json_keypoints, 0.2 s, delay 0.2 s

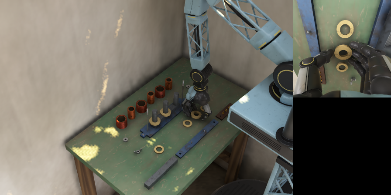R 463 35 829, -1 0 -100, 100 7 -1, 55, tips 0 -37 176, 30 31 177, 0 42 179, -30 31 177. Camera -345 1143 2269, 52 -49 -70, -69 -72 -1
{"arm": {"points": [464.0, 35.1, 948.8, 425.8, 32.1, 829.1, 500.8, 37.1, 828.6], "thumb": [0.0, -36.8, 175.6], "index": [30.3, 30.7, 176.9], "middle": [0.0, 41.7, 178.5], "ring": [-30.3, 31.4, 177.1]}}

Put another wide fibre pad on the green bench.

{"arm": {"points": [471.4, 58.1, 1028.8, 422.2, 54.4, 909.1, 519.2, 60.9, 908.5], "thumb": [0.0, -49.0, 175.6], "index": [30.3, 46.0, 177.9], "middle": [0.0, 51.2, 178.6], "ring": [-30.3, 46.6, 178.1]}}
